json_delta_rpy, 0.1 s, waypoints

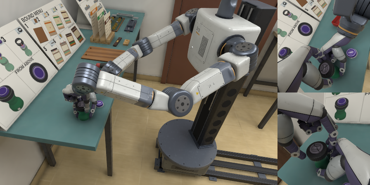R 710 206 14, 15 72 -67, 98 -20 0, 24, tips 14 20 124, 14 73 125, 6 45 63, -10 43 56, -22 41 51. L 712 209 73, 0 0 -100, -47 88 0, 55, tips 15 -11 125, 24 -82 125, 6 -82 126, -10 -40 66, -21 -39 60. Base. Camera 649 791 599, -21 -75 -63, -97 22 7

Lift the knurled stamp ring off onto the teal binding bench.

{"right": {"position": {"x": 0.0, "y": 0.2, "z": -1.2}, "rotation": {"roll": 0.2, "pitch": -0.2, "yaw": -0.1}, "grip": 0.10, "thumb": {"thumb_x": 1.6, "thumb_y": 35.9, "thumb_z": -12.7}, "index": {"index_x": 7.1, "index_y": -37.2, "index_z": -14.1}, "middle": {"middle_x": 0.0, "middle_y": -0.7, "middle_z": -0.4}, "ring": {"ring_x": -0.1, "ring_y": 0.2, "ring_z": -0.1}, "little": {"little_x": 0.5, "little_y": 0.1, "little_z": 0.3}}, "left": {"position": {"x": 0.2, "y": -0.7, "z": -0.4}, "rotation": {"roll": 0.0, "pitch": 0.0, "yaw": 1.5}, "grip": 0.33, "thumb": {"thumb_x": 0.0, "thumb_y": -10.1, "thumb_z": -0.1}, "index": {"index_x": 0.0, "index_y": 12.0, "index_z": 0.0}, "middle": {"middle_x": 0.0, "middle_y": 13.0, "middle_z": 0.0}, "ring": {"ring_x": 0.0, "ring_y": -0.1, "ring_z": 0.0}, "little": {"little_x": 0.5, "little_y": -0.8, "little_z": -0.5}}}
